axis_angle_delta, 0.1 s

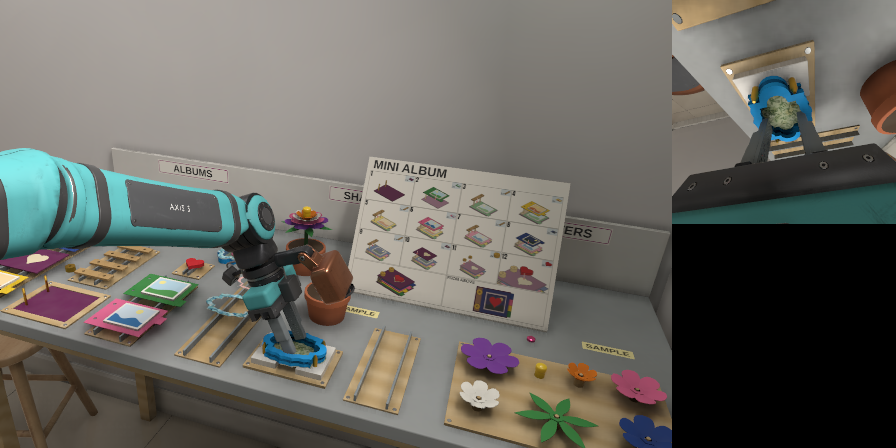R 428 -232 44, -9 -40 -91, 98 -21 0, 36. Camera -315 -360 595, 91 8 -40, 11 -99 5

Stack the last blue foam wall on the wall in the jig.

position: 0.0 0.1 -0.3; gripper: 3.9
